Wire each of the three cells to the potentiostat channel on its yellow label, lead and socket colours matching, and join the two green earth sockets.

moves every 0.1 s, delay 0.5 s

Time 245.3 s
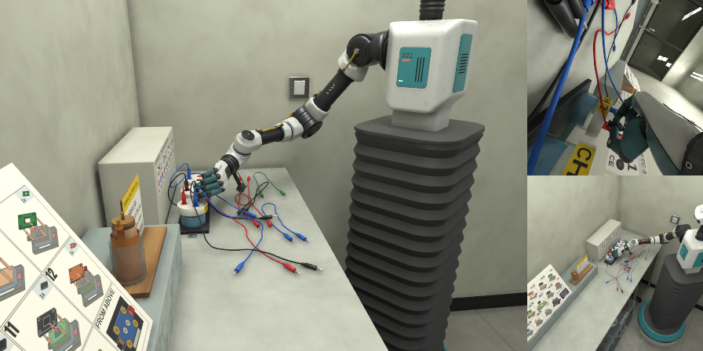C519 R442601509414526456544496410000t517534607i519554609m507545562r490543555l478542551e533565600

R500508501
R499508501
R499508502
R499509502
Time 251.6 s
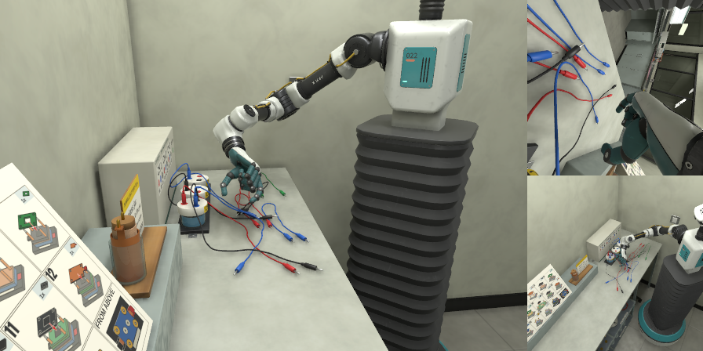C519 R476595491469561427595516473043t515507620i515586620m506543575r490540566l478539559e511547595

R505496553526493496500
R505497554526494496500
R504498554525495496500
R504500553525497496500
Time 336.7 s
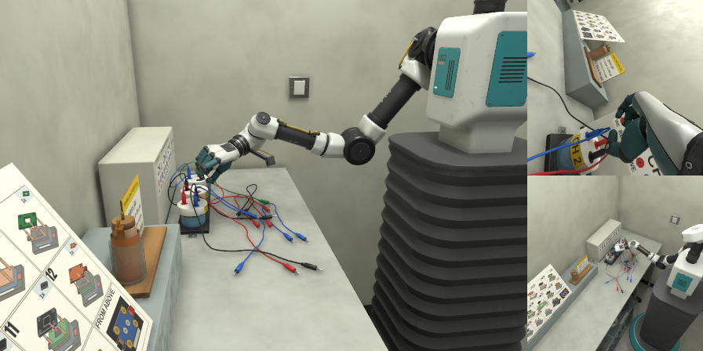C519 R450589501436573476472449419012t517528606i518567608m506543574r490540566l479539559e564571535

hold
hold
hold
hold
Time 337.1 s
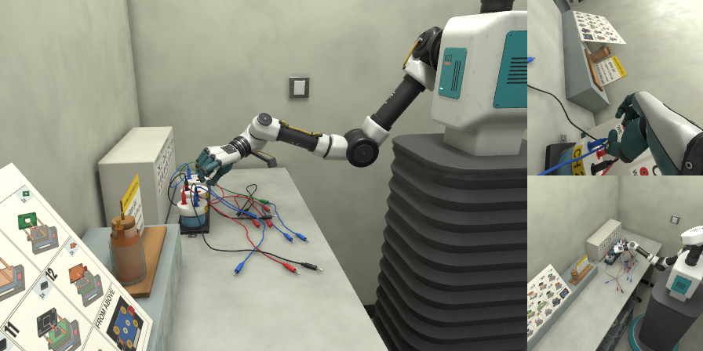C519 R451589498436573476472449419012t517528606i518567608m506543574r490540566l479539559e565571530

hold
hold
R502496502497502496500
R504494505494505491500
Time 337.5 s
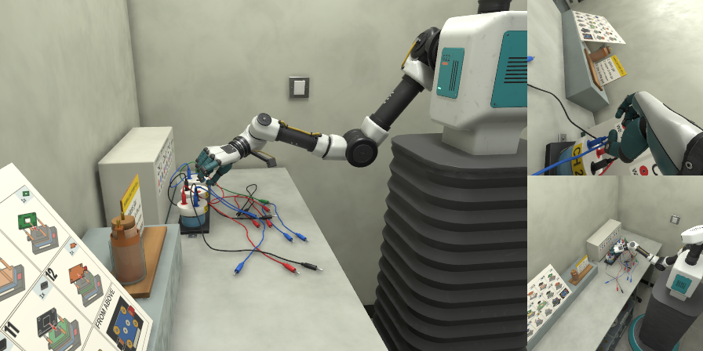C519 R451589498436573476472448419012t517528606i518567608m506543574r490540566l479539559e565571529

R507491514492510485500
R509490521490513481500
R511491527489515480500
R512495528489515480500
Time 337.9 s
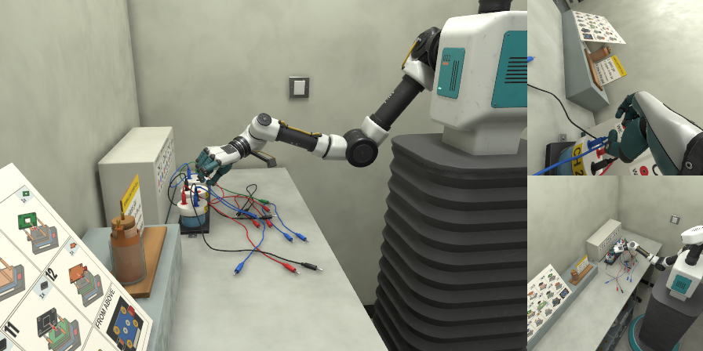C519 R451589499437573475471448419012t517528606i518567608m506543574r490540566l479539559e565571529

R512498529490517480500
R512500528490518481500
R512504526490518481500
R512507526491519482500
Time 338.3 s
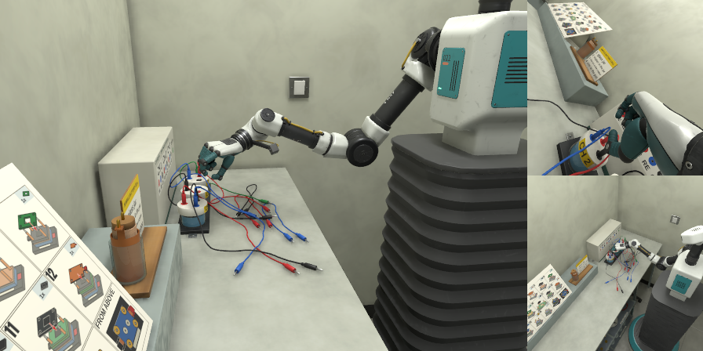C519 R454586507453584473445448435012t517528606i518567608m506543574r490540566l479539559e567572534

R512509525491520483500
R512512524491521484500
R511515523490521484500
R511518521490521485500
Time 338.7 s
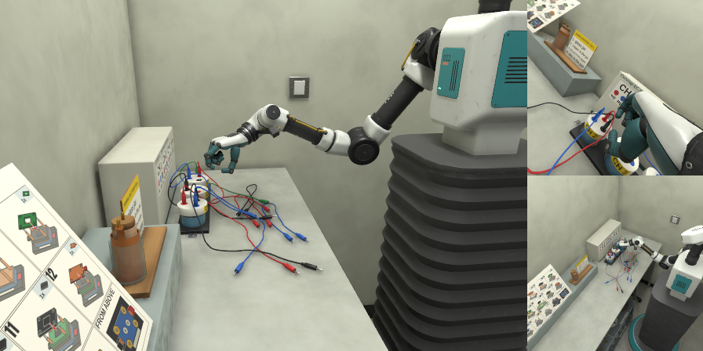C519 R459587518468590470421457456012t517528606i518567608m506543574r490540566l479539559e570572539

R510522519490522486500
R509526516490522487500
R506532510492518490500
R504535504494513494500
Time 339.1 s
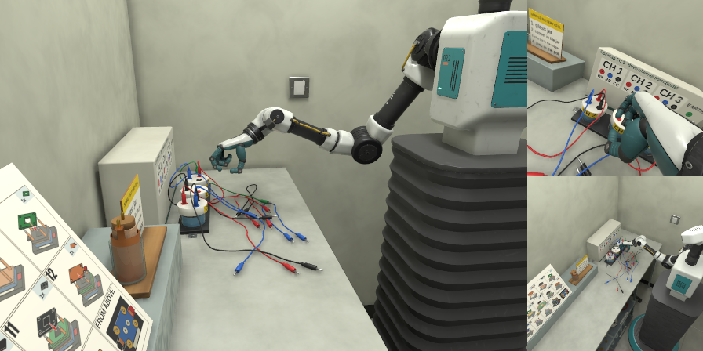C519 R464592528481592465404475486012t517528606i518567608m506543574r490540566l479539559e574573544

R502528501497507497500
R501517500
R501506499500500500500
hold
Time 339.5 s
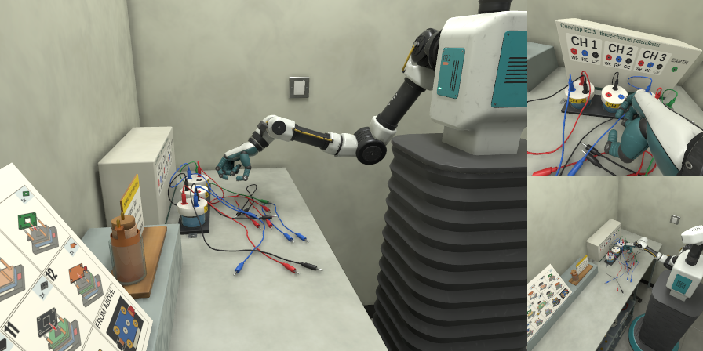C519 R468602536487589456402495519012t517528606i518567608m506543574r490540566l479539559e577574546

R501498499
hold
hold
R505504495
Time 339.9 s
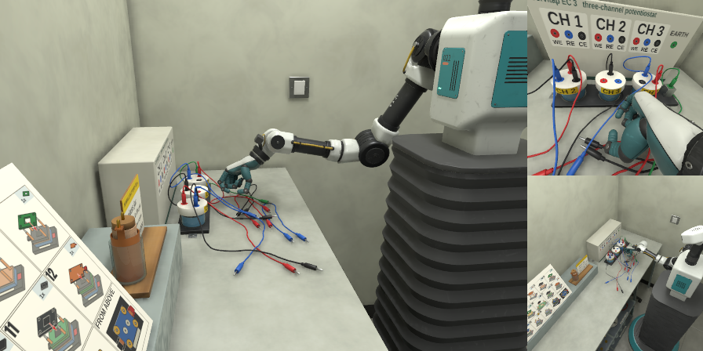C519 R469613537487587453404500527012t517528606i518567608m506543574r490540566l479539559e579575544

R509509490500501500500
R511512488
R510511489
R509511491500501500500
R509512492
R506512494
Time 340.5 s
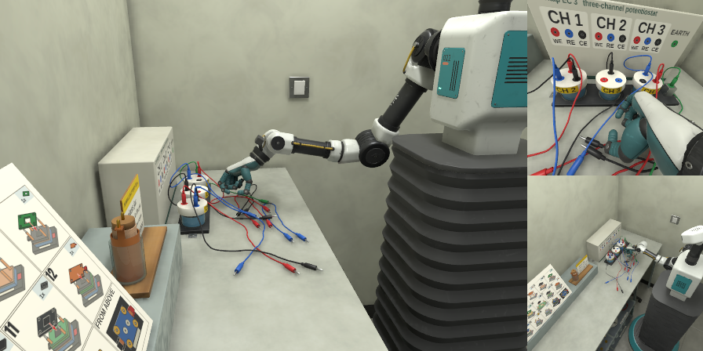C519 R470615535487587453404500527012t517528606i518567608m506543574r490540566l479539559e581576542

R504512495
R503510497
R502509497
R500508492t499498502
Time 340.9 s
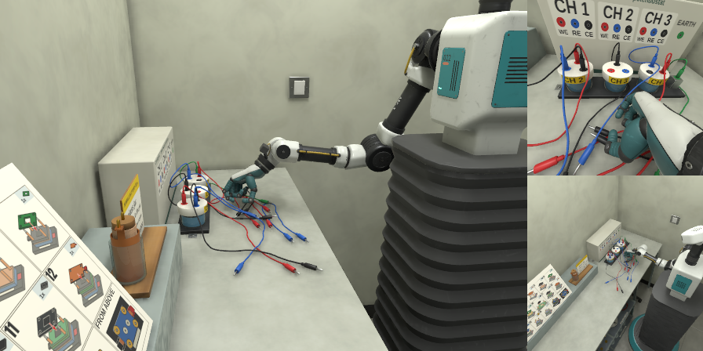C519 R473619532486587453404500528012t517528606i518567608m506543574r490540566l479539559e584578540

R498507486t498497503
R496506482
R496506481
R496507481t498496504
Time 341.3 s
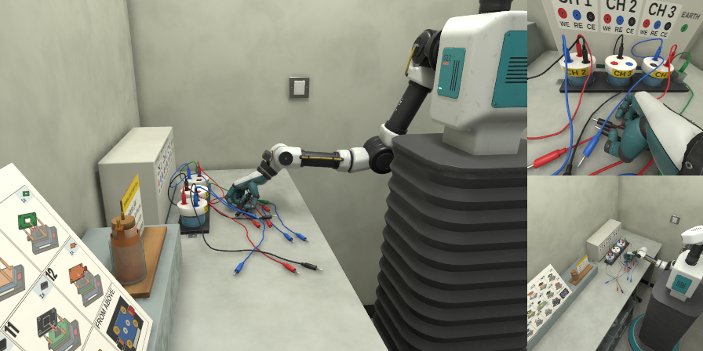C519 R474623530486587453404500529011t518529605i518567608m506543574r490540566l479539559e585579538

R496507482t497496505
R496505482t496496505
R495500482t499499501
R496500482t501501500
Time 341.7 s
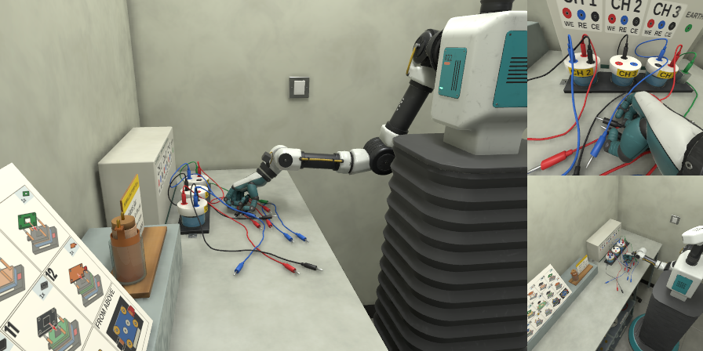C519 R474624526486587453404500529011t518529603i518567608m506543574r490540566l479539559e584579535

R497500483t501501499r500500501
R498500488t501501499
R500499495t501501499m500500501
R500492504
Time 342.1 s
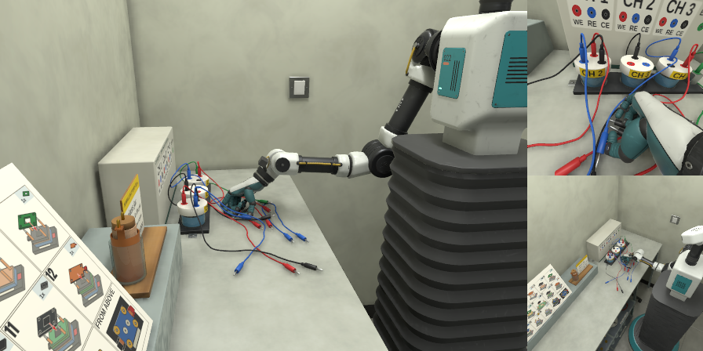C519 R471625519486587453404500529014t516526608i518567608m506543574r490540566l479539559e581579527

R500483511
R500477523
R500476532t500494500i499506500
R499478540t498485506i498517508
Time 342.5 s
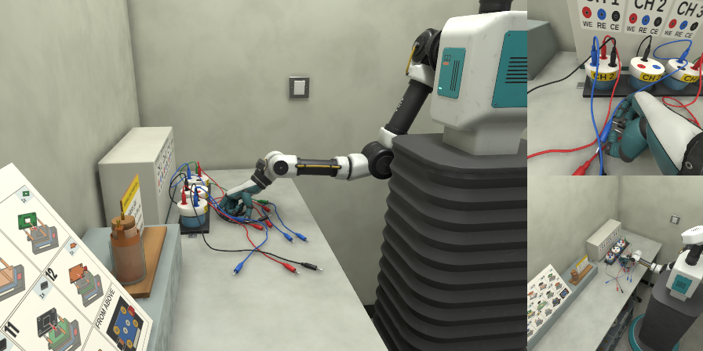C519 R470625514486587454404500529013t516527607i518567608m506543574r490540566l479539559e580579524

R498481542t497481512i498519512
R498486534
R499491521t498493506
R500496509t498498502
